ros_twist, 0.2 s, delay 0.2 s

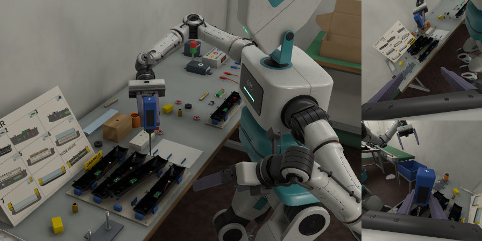R 462 -81 208, 5 89 -44, 100 -6 0, 42. L 351 381 288, 41 -62 -67, -91 -24 -34, 128. Base. Camera 641 1219 1009, -18 -84 -52, -98 20 3

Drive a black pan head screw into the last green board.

right_twist: {linear: {x: 0.016, y: 0.238, z: 0.008}, angular: {x: -0.02, y: -0.03, z: 0.10}}
right_gripper: {position: 0.032}
left_twist: {linear: {x: 0.000, y: 0.000, z: 0.000}, angular: {x: 0.00, y: 0.00, z: 0.00}}
left_gripper: {position: 0.128}
cmd_vel: {linear: {x: 0.000, y: 0.000}, angular: {z: 0.00}}
